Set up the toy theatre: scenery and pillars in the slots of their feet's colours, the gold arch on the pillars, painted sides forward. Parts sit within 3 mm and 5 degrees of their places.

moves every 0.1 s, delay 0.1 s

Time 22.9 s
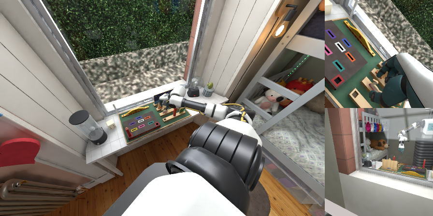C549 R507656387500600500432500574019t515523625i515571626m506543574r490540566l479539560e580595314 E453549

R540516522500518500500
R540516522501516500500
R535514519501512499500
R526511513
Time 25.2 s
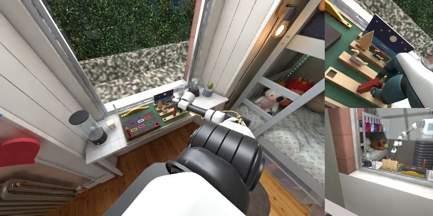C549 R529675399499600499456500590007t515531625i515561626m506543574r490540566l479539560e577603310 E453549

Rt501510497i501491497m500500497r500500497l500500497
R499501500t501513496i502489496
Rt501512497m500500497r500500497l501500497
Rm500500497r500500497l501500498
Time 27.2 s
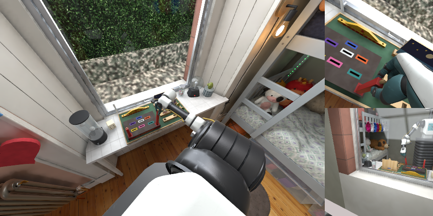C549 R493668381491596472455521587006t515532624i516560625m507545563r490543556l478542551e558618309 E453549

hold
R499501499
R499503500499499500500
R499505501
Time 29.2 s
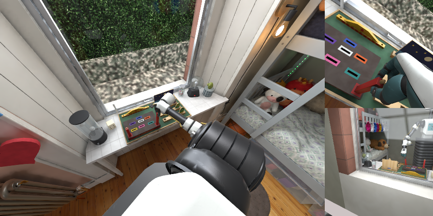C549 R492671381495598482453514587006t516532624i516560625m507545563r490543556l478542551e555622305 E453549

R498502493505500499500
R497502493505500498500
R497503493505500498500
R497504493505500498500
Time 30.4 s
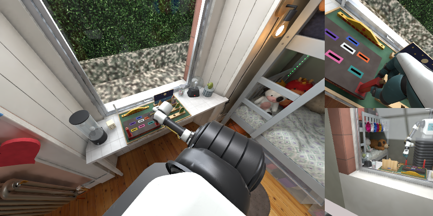C549 R490675376499600496454503589006t516532624i516560625m507545563r490543556l478542551e553628294 E453549

hold
Rt500506499i500495499
Rt500501500i500499500
Rt500498500i500502500
Rt500496500i500504500
Rt500492500i500509500m500500502r500499502l500499501
Ri500509500m500497504r500496504l500499504
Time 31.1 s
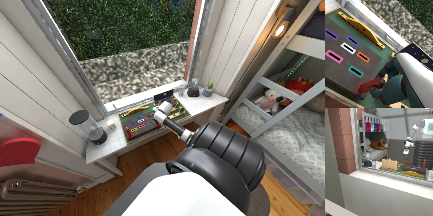C549 R490675376499600496454503589009t515529624i516562625m507545563r490543556l478542551e553628294 E453549

Rt500496500i500506500m500500506r500499505l500499503
Rm500500506r500499503l501499505
Rm500500506r500501504l500500503
Rm499500505r500500504l500500503
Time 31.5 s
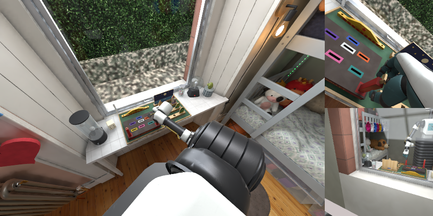C549 R490675376499600496454503589019t515523624i516571625m507544570r490541561l478540556e553628294 E453549

R499496499
R499486499r500500502
R500479500m500500501l501500501
R500478500r500499501
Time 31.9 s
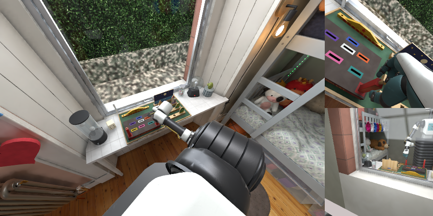C549 R490673376499600496454503589020t515523624i516571625m506544573r490541564l478540558e554627295 E453549

R499484499r500499501
R499492499l500499501
hold
hold
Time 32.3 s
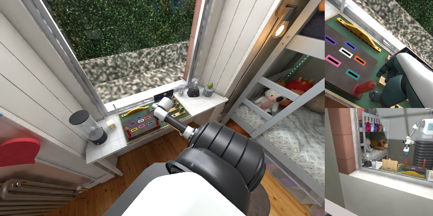C549 R490666376499600496454503589019t515523624i516571625m506544574r490540566l479539559e556625297 E453549

hold
Rt500499500i499501500m500500501
Rt500492501i500510502m500501510
Rt499479502i502518502m499512533
Rt500471499i506528499m498541547
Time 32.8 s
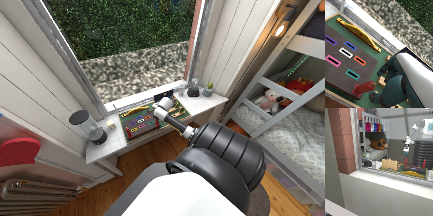C549 R490666376499600496454503589027t515518625i515578627m506543581r490540566l478539560e556625297 E453549

Rt500474497i507524497m499553539
Ri506515497m501547517
Rm502527502
Rm502512499
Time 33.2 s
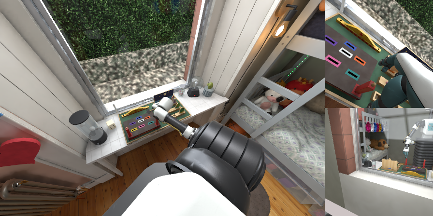C549 R490666376499600496454503589096t515489623i523605625m505598626r490540566l478539560e556625297 E453549

Rm501505499
hold
hold
R507500505t500516501i500488501m500488500
R517500513500500501500
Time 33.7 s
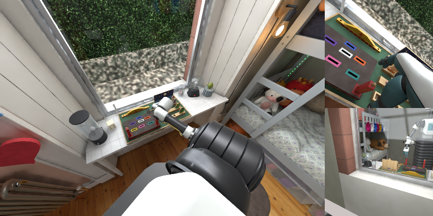C549 R490666376499600496454503589096t515488623i524605624m506606625r490540566l478539560e556625297 E453549

R530501522499500504500t500514500i500488500m500488500
R539503527498501507500t500512500i500490500m500488500
R546506529497501509500t500514500i500489500m500488500
R548508529497501509500t500515500i500489500m500488500
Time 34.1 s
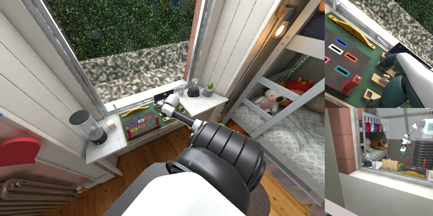C549 R501667384494600495454502589069t515507624i524590626m506591625r490540566l478539560e569615304 E453549

R547512530497501508500t500512500i500489500m500488500
R545514532498501507500t500509500i500488500m500488500
R545514531t500508500i500488500m500488500
R546511527t500499500i500498500m500499500
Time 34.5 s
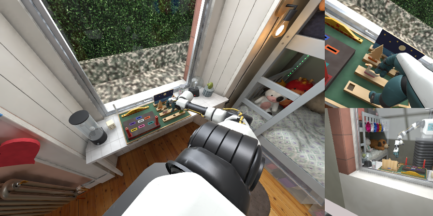C549 R520671396483598490455501589037t515522624i524575626m506575625r490540566l478539560e578600312 E453549

R548509522t500505499i500497499m500497499r500500499l500500499
R547508517t500501500i500498500m500498500r500500501l501500500
R536508512t500504499i500495499m500496499r499500500
R523507508500500500500t501506498i500495499m500496499r500501498l500500498
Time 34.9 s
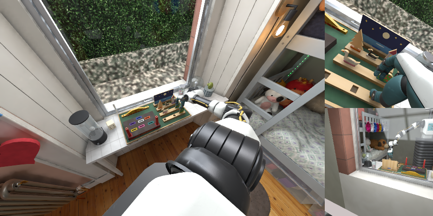C549 R539675405481598491455500589027t515527624i524569625m506569625r490540565l479539559e577595317 E453549

R510505503t501500500i500499500m499500500r500501500l499500500
R503502500t500502500i500499500m500499500r500500499l500500499
Rt499499502i500500501m500498501r500500502l501500501
Rt499500500m500499500r500500501
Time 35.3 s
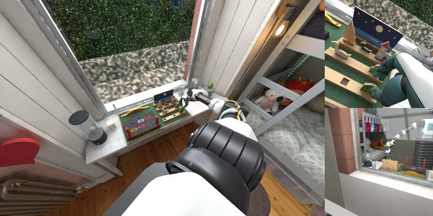C549 R546677407481598491455500589021t516530624i524565625m506566625r490541565l478539559e575596318 E453549

Rt500499500m500499500r500500501l500500501
hold
hold
R498500498t500500501
hold
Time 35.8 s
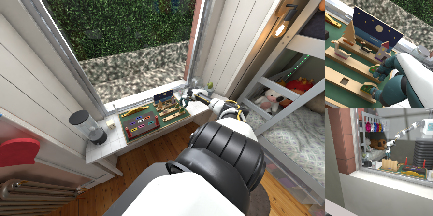C549 R546677407481598491455500589021t515529624i524565626m506565625r490541566l478539560e575596318 E453549

Rm500500501
R499500499
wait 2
R500507500t500506500i500494500m500494500
R500515500500501500500
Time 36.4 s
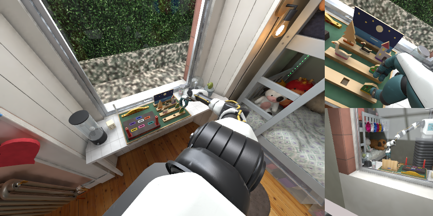C549 R546676407481598491455500589021t515529625i524565626m506565626r490541566l478539560e575595318 E453549

R500523500t500506500i500494500m500494500
R500527500t500506500i500494500m500494500
R499524500t500506500i500494500m500494500
R498519499t500506499i500493499m500494499
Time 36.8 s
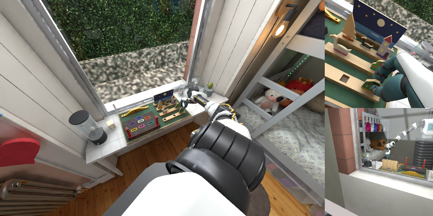C549 R546686408481598491456500590005t515537625i524557626m506557626r490541566l478539560e565603320 E453549

R499510498i500497499m500498499
Rt501512495i499495497m500496497r500500498l501500498
Rt502519493i498493497m499493496r500500497
R499501498t502520492i497491497m499491496l501500497
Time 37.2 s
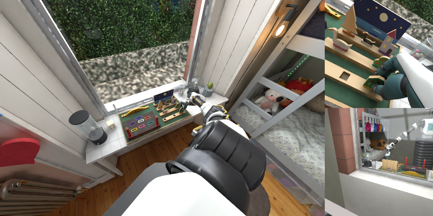C549 R546689408481598491456500590002t515538625i524555626m506555625r490540566l479539559e563604321 E453549

Ri497491497r500500497
Rr500500497l501500497
R500496499r500500497
R500488499
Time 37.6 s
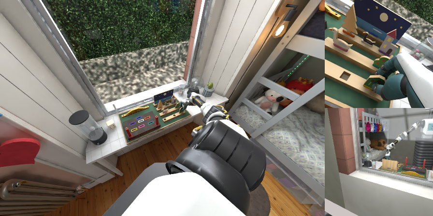C549 R546689408481598491456500590001t515539624i523555626m506555625r490540562l479539556e563604321 E453549

R492481497i499490496r500500497l500500498
R479481492499500499500
R463485486496500499500
R452489484493501499500i498491496r500501498l500501499
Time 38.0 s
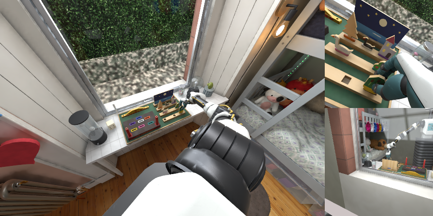C549 R543683407482598490456501590001t515539624i524554626m506555626r491540559l479539553e569602318 E453549

R446492483491501499500
R445494484491501499500
R445495484491500499500r499501499l500501499
R446496483491500499500
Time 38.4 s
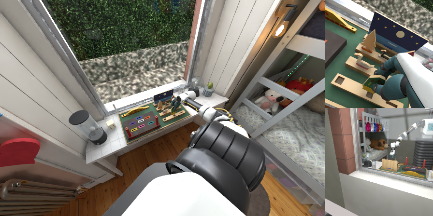C549 R523680401483596480457511589001t515539624i524554625m506555626r491541557l479540552e567607316 E453549

R445496482490500499500
R446496482490501499500m500491495r500502499l500501499
R446496482491500499500
R446497482491500498500
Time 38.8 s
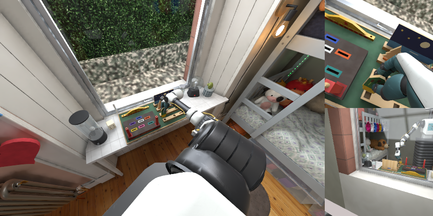C549 R502678393484593467457523587001t515539624i524554625m506555626r490542556l478541551e553615315 E453549

R447498482491500498500
R446498481491501498500
R448499479491501498500
R448500477491500499500
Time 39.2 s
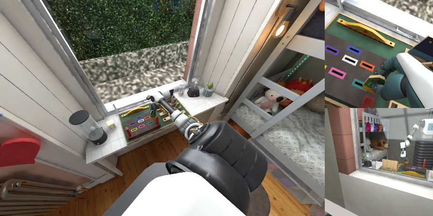C549 R480676386486589456459535584001t515539624i524554625m507555625r490543556l478542551e534621315 E453549

R449504476491500499500
R449508475491500498500
R451511476493500498500
R453511478496500499500
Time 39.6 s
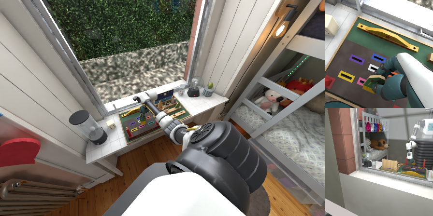C549 R459677377487582445460547579001t515539624i524554625m507555625r490543556l478542551e514621314 E453549

R460510481
R471507486
R483505491t503519492
hold
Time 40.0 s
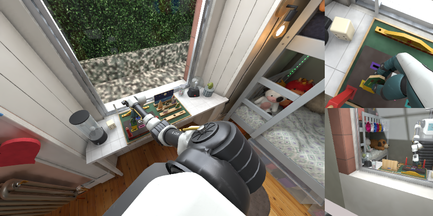C549 R443681369488580441460550577001t515539624i524554625m507555625r490543556l478542551e500618310 E453549

hold
hold
hold
hold
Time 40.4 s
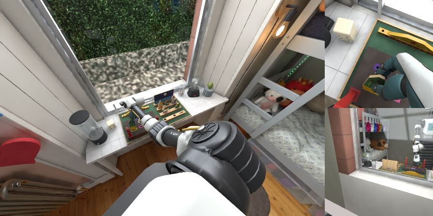C549 R442682369488580442460550577001t515539624i524554625m507555625r490543556l478542551e499618310 E453549

hold
R501501499
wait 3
R500500499500501500500
R501502499501502500500
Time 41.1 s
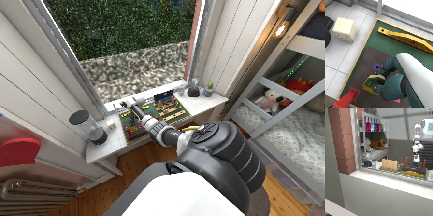C549 R442682369488580442460550577001t515539624i524554625m507555625r490543556l478542551e499618310 E453549

R501504499502502500500
R502506499503502500500
R501505500
R500505502502501500500t504519493
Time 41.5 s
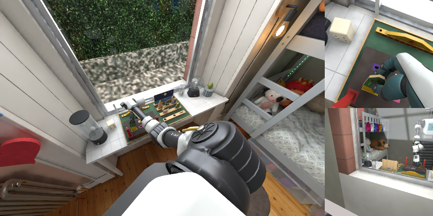C549 R443683369487582444462548579001t515539624i524554625m507555625r490543556l478542551e500619309 E453549

R498504504
R499504503
R501502500503500502500
R503499497507500504500
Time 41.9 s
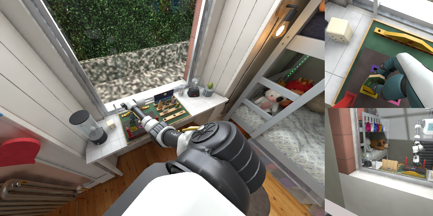C549 R442685371486583445463547580001t516539624i524555625m507555625r490543556l478542551e499619310 E453549

R505498493509501505500
R505497493510501505500
R505498493510501505500
R504499493510500505500
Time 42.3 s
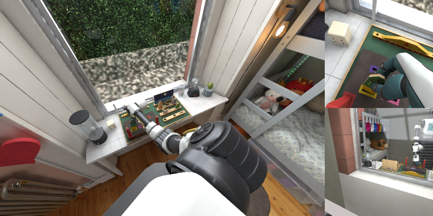C549 R444684369480588456461534586001t516539624i525555625m507555625r490543556l478542551e506625303 E453549

R504500492510500504500
R504500492510500504500
R505500492511500504500
R504501493510500503500
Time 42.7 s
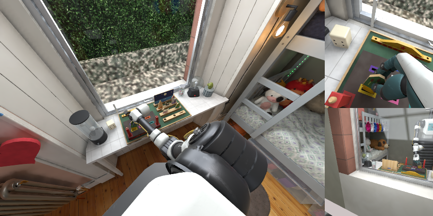C549 R445684367475592469459519589001t516539624i525555625m507555625r490543556l478542551e513630295 E453549

R501502492510500501500
R498503492509500498500
R497503492509499497500
R497503492508499496500
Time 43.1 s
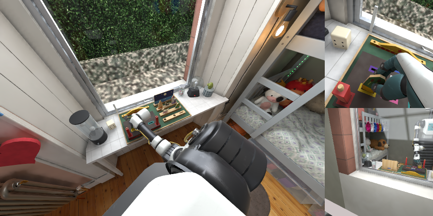C549 R445684365475595481459507591001t516539624i525555625m507555625r490543556l478542551e515633288 E453549

R497504493507499497500
R497505494506500498500
R498506495506500498500
R498506495505500498500
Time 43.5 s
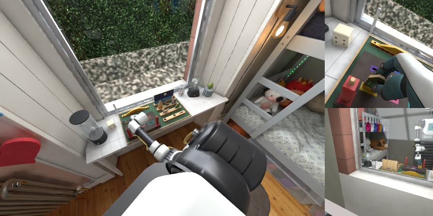C549 R445685363479597490458500591001t516539624i525555625m507555625r490543556l478542551e513634282 E453549

R498505495504500499500
hold
hold
hold
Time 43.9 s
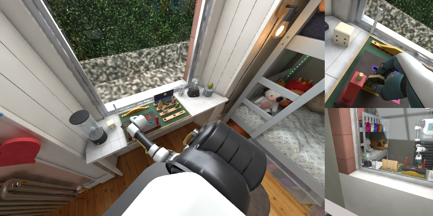C549 R444687362480598495458496591001t516539624i524555626m507555625r490543556l478542551e512635279 E453549

hold
Rt502514495i498493498m499493497
Rt501505498i499498499m499498499
Rt500499500i500501500m500501500
Rt500497500i500503500m500503500
Rt500495500i500505500m501505500
Rt500491500i500509500m500510500r500498504l500498504
Rt500493500i500507500m499507500r500499503l500499503
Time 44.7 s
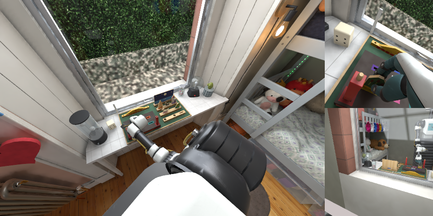C549 R444687362480598495458496591010t516534624i524559625m508559625r490543556l478542551e512635279 E453549

Rt499496500r500498507l501498505
Ri499501500r500499504
Rr500500504l500500502
R500499499r500500502l500500502
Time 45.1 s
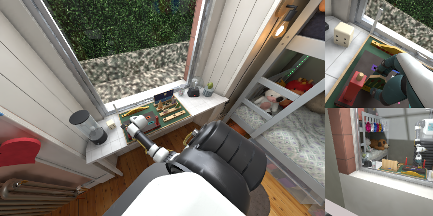C549 R444687362480598495458496591021t515529625i524565626m506565625r490541562l479539556e512635279 E453549

R501491500r500500502
R502481501r500500502
R507467503r500500502l500500502
R514459506r500499501
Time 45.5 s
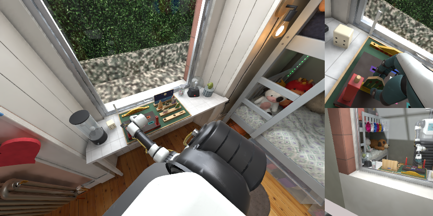C549 R445683363480598495458496591021t515529625i523565626m506565625r490541565l478539558e513635279 E453549

R524458512500500499500r500499501
R534465517500500498500l501500501
R542476522501499497500
R546486524501499496500
